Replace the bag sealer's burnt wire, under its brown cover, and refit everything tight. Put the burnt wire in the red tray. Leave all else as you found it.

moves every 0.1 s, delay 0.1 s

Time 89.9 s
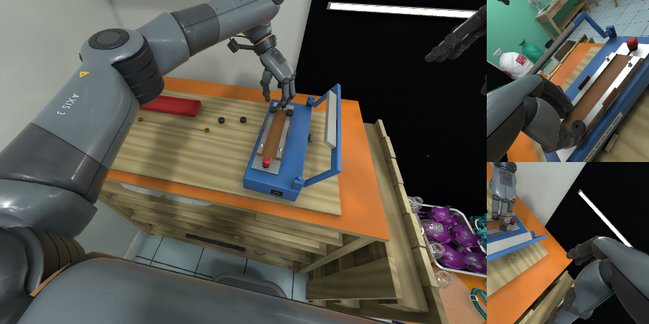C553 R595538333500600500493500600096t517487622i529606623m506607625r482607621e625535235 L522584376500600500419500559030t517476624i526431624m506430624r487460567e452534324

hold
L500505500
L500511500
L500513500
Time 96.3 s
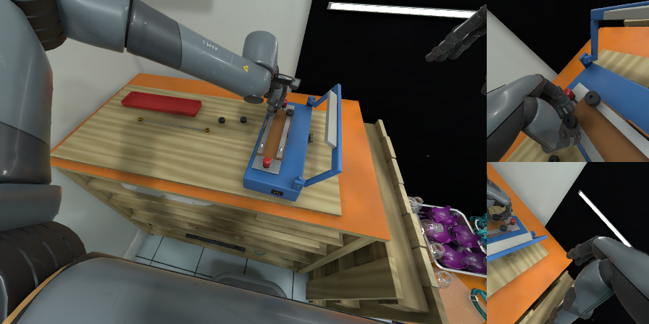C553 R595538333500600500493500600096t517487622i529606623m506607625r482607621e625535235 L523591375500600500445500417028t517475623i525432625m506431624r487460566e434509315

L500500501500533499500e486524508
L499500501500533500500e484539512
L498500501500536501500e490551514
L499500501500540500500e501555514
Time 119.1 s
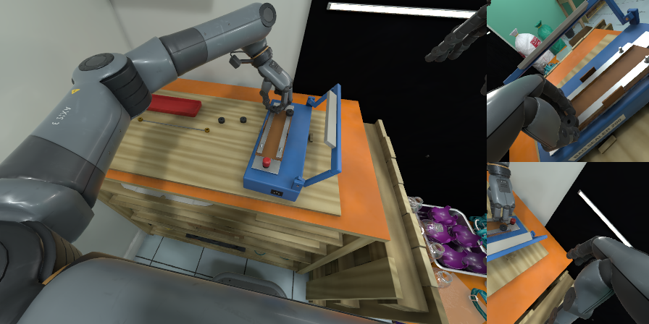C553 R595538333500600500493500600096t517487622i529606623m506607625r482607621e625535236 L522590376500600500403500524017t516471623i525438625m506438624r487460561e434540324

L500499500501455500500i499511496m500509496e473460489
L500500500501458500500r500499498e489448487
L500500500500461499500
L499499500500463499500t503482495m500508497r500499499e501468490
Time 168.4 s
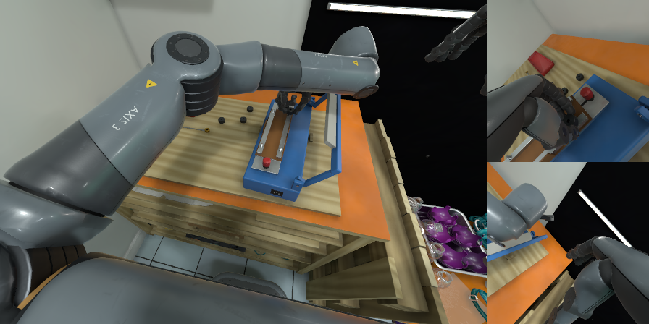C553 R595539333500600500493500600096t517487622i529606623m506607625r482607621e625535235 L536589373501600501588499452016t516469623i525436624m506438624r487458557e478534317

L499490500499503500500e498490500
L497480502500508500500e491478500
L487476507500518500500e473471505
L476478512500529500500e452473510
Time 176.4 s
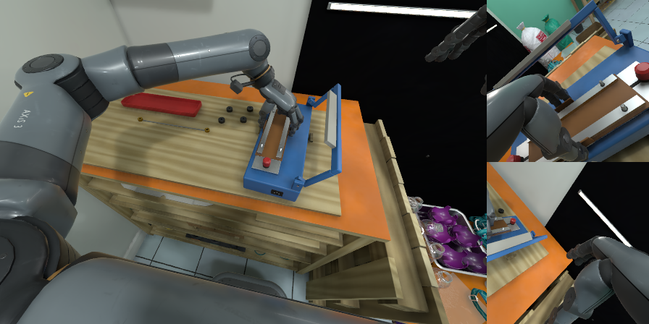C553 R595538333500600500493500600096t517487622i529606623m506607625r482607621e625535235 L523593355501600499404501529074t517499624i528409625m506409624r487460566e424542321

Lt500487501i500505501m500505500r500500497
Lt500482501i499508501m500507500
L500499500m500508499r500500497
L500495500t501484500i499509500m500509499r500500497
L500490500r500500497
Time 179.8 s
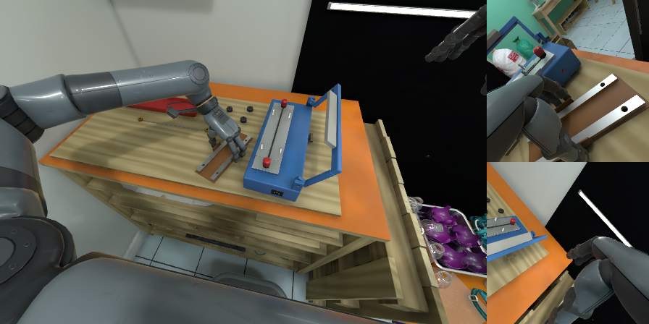C553 R595538333500600500493500600096t517487622i529606623m506607625r482607621e625535235 L484610347501600500416501554083t516503624i528404625m506405625r487458558e399546307

Lr500501506
L500499500r500501505
L500493500
L500487500t500501500r500500502
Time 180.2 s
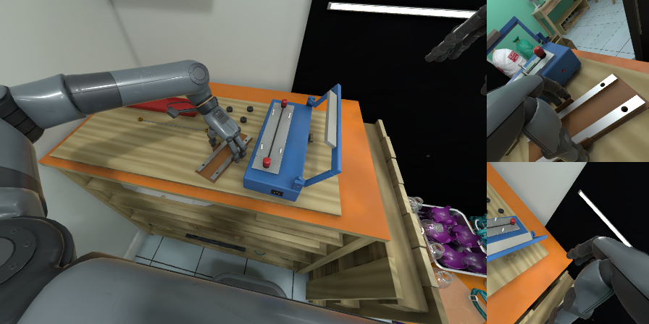C553 R595538333500600500493500600096t517487622i529606623m506607625r482607621e625535235 L484609347501600500416501554085t516504624i528403625m506402625r487460566e399545307

L500485499
L500486499
L500491500
hold
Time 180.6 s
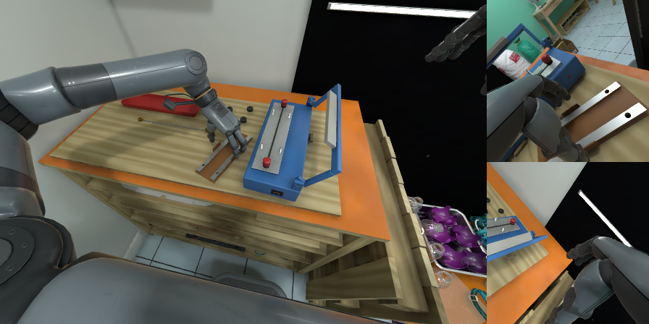C553 R595538333500600500493500600096t517487622i529606623m506607625r482607621e625535236 L484603347501600500416501554086t516505623i528403625m506402624r487460566e398544307

hold
hold
L501489500500499500500t501497500i500503500m500503500
L504476503500498500500t501491500i499508500m500509500
L513464510500494500500t500488500i499512500m500512500e508487506
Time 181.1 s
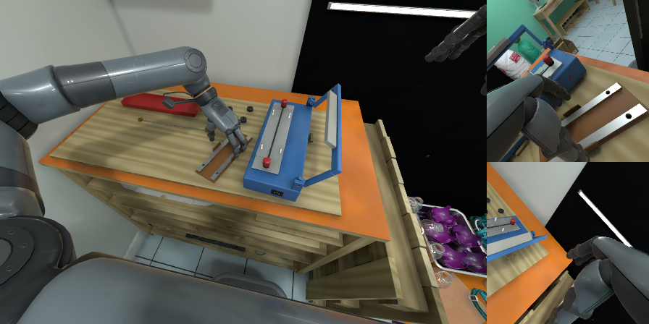C553 R595538333500600500493500600096t517487622i529606623m506607625r482607621e625535235 L484602347501600500415501553085t516504624i528403625m506403624r487460566e398543307

L523459518500491500500t500488500i499512500m500512500e516487512
L533463527500489500500t500488500i499512500m500512500e526489518
L540472533500488500500t500489500i499512500m500512500
L544482536500487500500t500490500i499511500m500512500
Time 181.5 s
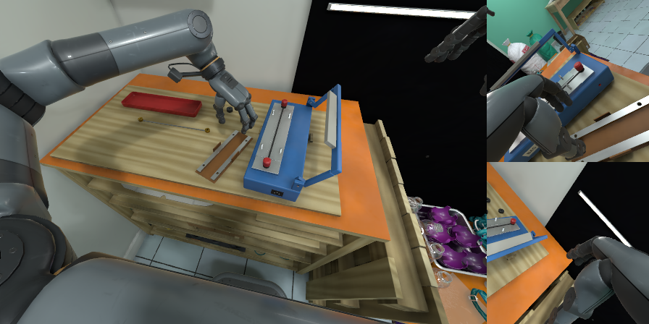C553 R595538333500600500493500600096t517487622i529606623m506607625r482607621e625535236 L495584357501600500409501541052t517488624i527420625m506420625r487460566e409537315

L546489537500487500500t500491500i500505500m500505500
L547495538501487500500t500498500i500504500m500504500
L547500538501487500500t500497500e551499515
L546505537501487500500t500499500e554498511
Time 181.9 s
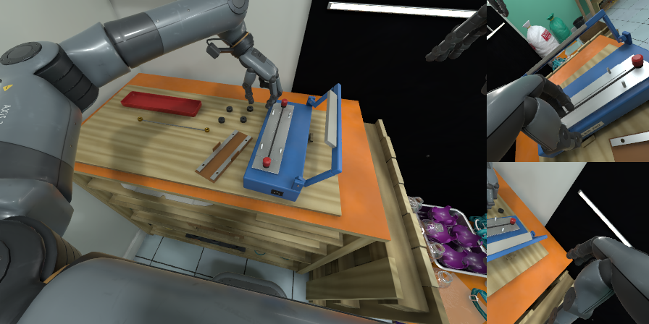C553 R595538333500600500493500600096t517487622i529606623m506607625r482607621e625535235 L516579373500600499402500522035t517480624i526428625m506428625r487460566e431537323

L542509534501488500500t500493499i500504499m500504499r500500499
L532511526501490500500t500499500i500501500m500501500r500500501
L520511517501493499500t500499500i500499500m500499500
L508507509r500500501
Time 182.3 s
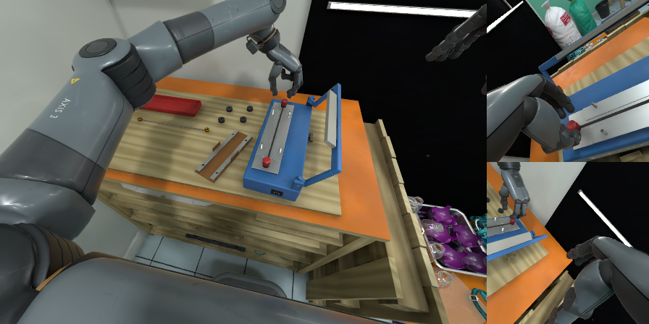C553 R595538333500600500493500600096t517487622i529606623m506607625r482607621e625535235 L531583385500600499400500506029t517476623i526431625m506431624r487460566e450538324

Lm500499500
hold
hold
L500506500
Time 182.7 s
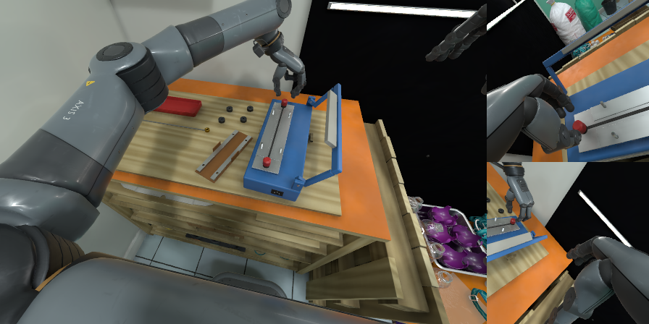C553 R595538333500600500493500600096t517487622i529606623m506607625r482607621e625535236 L533584387501600499400501505031t517477624i526429625m506429624r487460567e451539325

L500511500
L500513500
L500513500
L500511499
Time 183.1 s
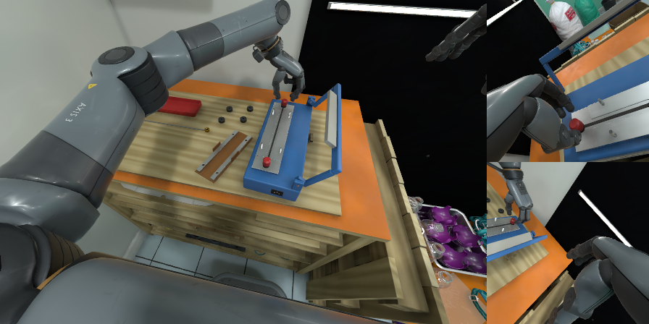C553 R595538333500600500493500600096t517487622i529606623m506607625r482607621e625535236 L533588387501600500400501505031t517477624i526429625m506429624r487460567e451541325

L500509499
L500505500
hold
hold
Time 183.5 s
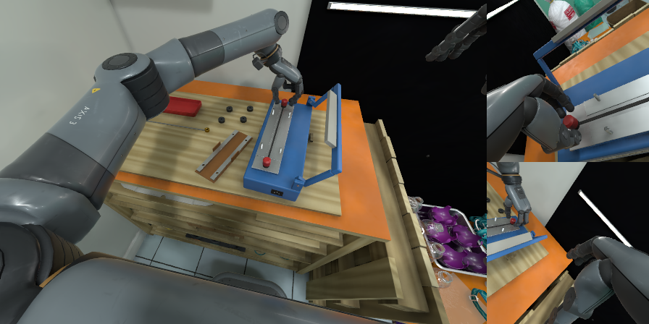C553 R595538333500600500493500600096t517487622i529606623m506607625r482607621e625535236 L533592387501600500400501505031t517477624i526429625m506429624r487460567e451543325

Lt500497500i500503500m500502500
Lt500495500i500505500m500505500
Lt500495500
Lt500496500i500505500m500505500
Lt500496500i500505500m500505500
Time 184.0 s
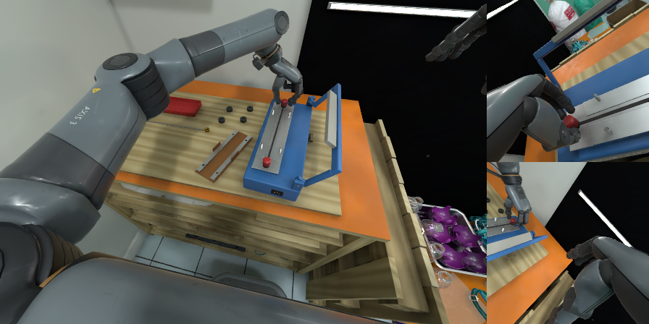C553 R595538333500600500493500600096t517487622i529606623m506607625r482607621e625535236 L533591387501600500400501505023t517473624i525433625m506433624r487460567e451543325

Lt500496500i500505500m500505500
Lt500501500i500505500m500505500
Li499505500m500502500
Lt501484495i499507497m500506497r500500498
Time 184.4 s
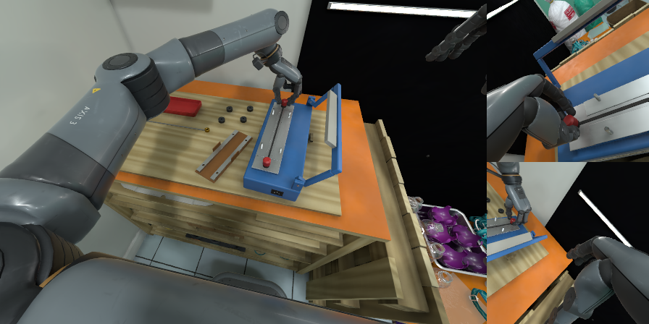C553 R595538333500600500493500600096t517487622i529606623m506607625r482607621e625535236 L533591387501600500400501505016t517470624i525438625m506438625r487460567e451543325

Lt504467487i499514494m500513493r500500497
L499499500t505462482i499516492m500516491r500500497
L500494500t503470487i499513494m500512494r500500497
L500489500t503469486i499515494m500514493r500500497
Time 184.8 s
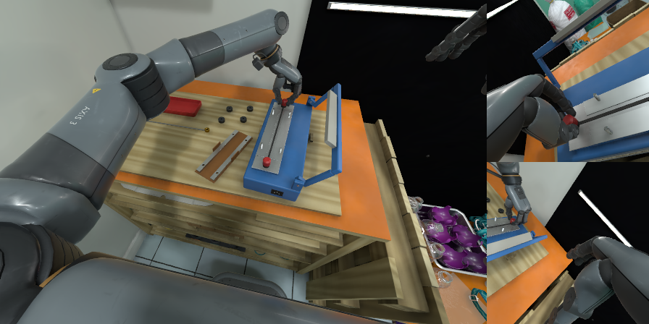C553 R595538333500600500493500600096t517487622i529606623m506607625r482607621e625535235 L533592387501600499400501505010t517467623i525440624m506440624r487460564e451543325

L500483500t504466484i499517493m500516492r500500497
L500485499t506463481i498519492m500518490r500500497
L500488500i498520492m500519490r500500497
L500490500i498520491e500492499
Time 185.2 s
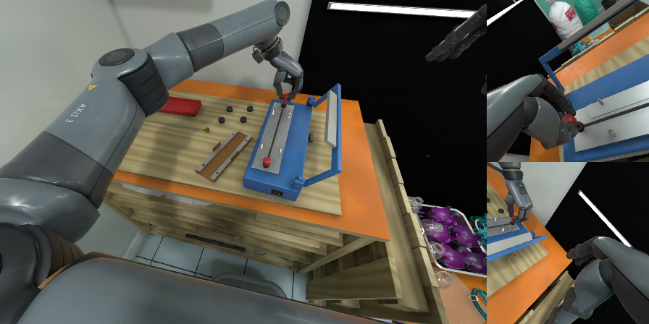C553 R595538333500600500493500600096t517487622i529606623m506607625r482607621e625535236 L533586387501600500400501505010t516466622i525440624m506439624r487460561e451541325

L500494500t507463480m500520489r500499498
hold
hold
Lr500499499
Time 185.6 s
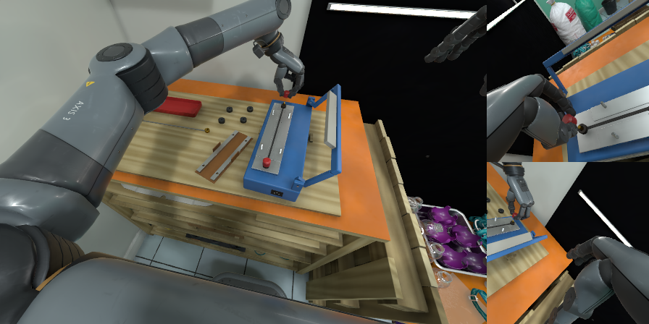C553 R595539333500600500493500600096t517487622i529606623m506607625r482607621e625535235 L533584387501600500400501505009t516465622i525440624m506439624r487459558e451539325

L499499500500499501500t506465482i498519492m500518490
L493494502500496500500t505470487i499516494m500515493r500499499
L485490505500492500500t505474489i499514495m500514494r500499499
L470495510500485500500t504477491i499513495m500512494
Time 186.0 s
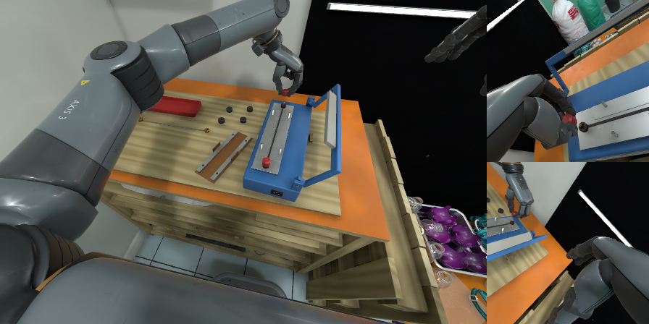C553 R595539333500600500493500600096t517487622i529606623m506607625r482607621e625535235 L530582388500600500400500498010t516466622i525440624m506439624r486457557e447538325

L457502514500479500500t504478492i499513495
L449509517500476500500t503480493i499512496e452496493
L447514518500474500500t503480493i499511496m500511495e455493489
L446517518500474500500t503480493m500510496
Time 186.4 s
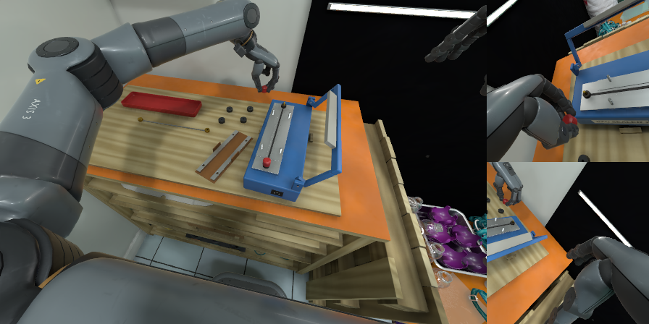C553 R595539333500600500493500600096t517487622i529606623m506607625r482607621e625535235 L512584394500600500405500469011t517467623i525440624m506440624r486457556e432537323

L448519517500474500500t503481493i499510496
L449522517500474500500m500509496
L450524517500475500500e475500488
L451527516500475500500t503482494e479501489
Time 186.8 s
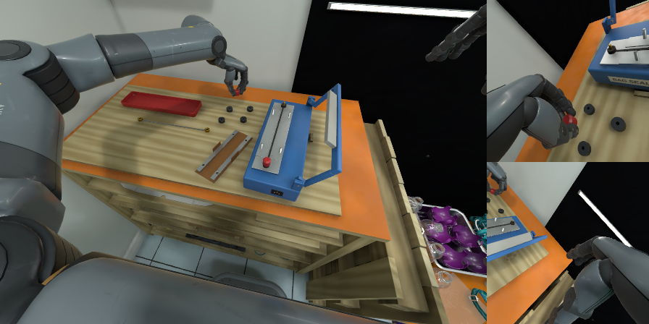C553 R595538333500600500493500600096t517487622i529606623m506607625r482607621e625535236 L489593402501600500425500434011t517467623i525440624m506439624r486457556e416536318

L455529515500477500500i499509497e485503492
L466529511500481500500e491507496
L478526508500486500500
L490521504500493500500
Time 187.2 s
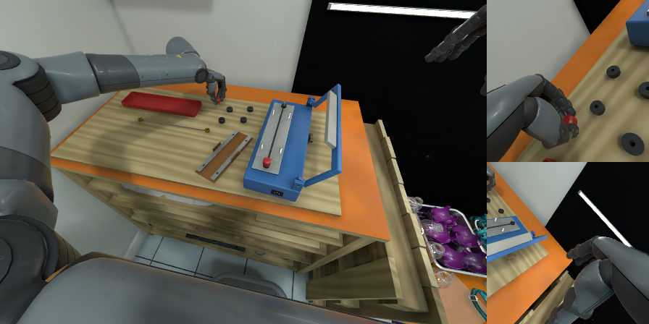C553 R595539333500600500493500600096t517487622i529606623m506607625r482607621e625535235 L472606408501600499449500414011t517467623i525440624m506440624r486457556e410538314

L497516501
L500508500501499501500
hold
L500500499
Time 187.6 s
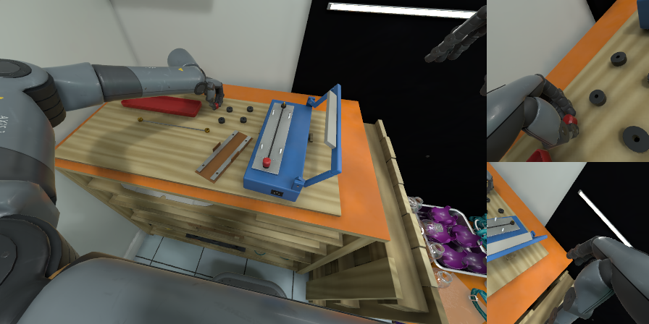C553 R595539333500600500493500600096t517487622i529606623m506607625r482607621e625535235 L470612408500600500453500412011t517467623i525440624m506440624r486457556e409541315

hold
Lt501487496i499507498m500507497
Lt500495499i500502499m500502499
Lt500501500i500499500m500499500
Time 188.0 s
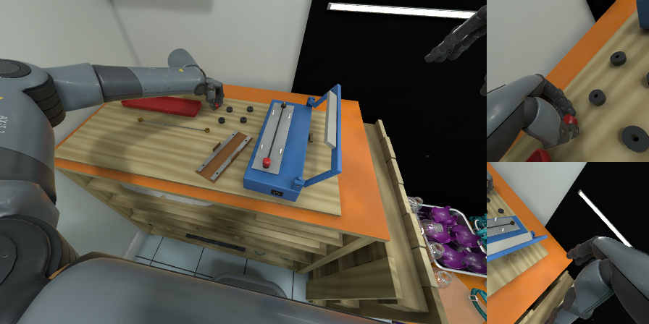C553 R595539333500600500493500600096t517487622i529606623m506607625r482607621e625535235 L470612408500600500453500412012t517467623i525439624m506439624r486457556e409541315

Lt500501500i500499500m500499500
Lt500502500i500498500m500499500
Lt500502500i500498500m500498500
Lt500505500i501494500m500494500r500501502
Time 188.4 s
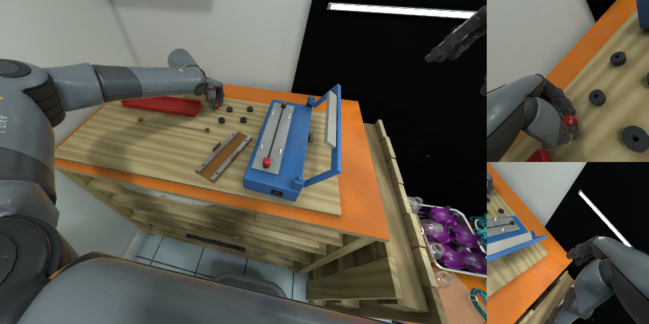C553 R595539333500600500493500600096t517487622i529606623m506607625r482607621e625535235 L470611408500600500453500412016t517470623i525437624m506437624r486457556e409541315

Lt500508500i501492500m500491500r500501505
Li501494500m500494500r500501505
Lt500503500r500501505
L500498500r500501505
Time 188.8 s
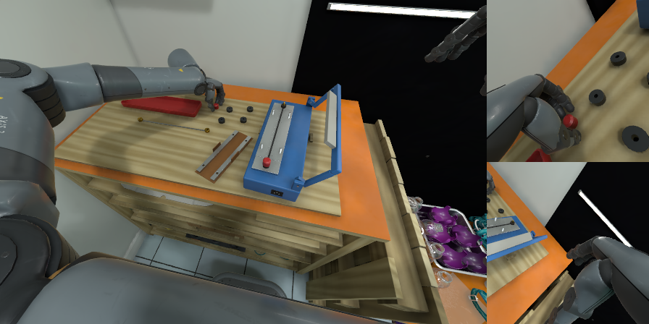C553 R595539333500600500493500600096t517487622i529606623m506607625r482607621e625535235 L470611408500600500453500412031t517477623i526430624m506429624r487458562e409541315

L500490500r500501505
L501482499500501500500
L504477491500505500500
L509476481500511500500
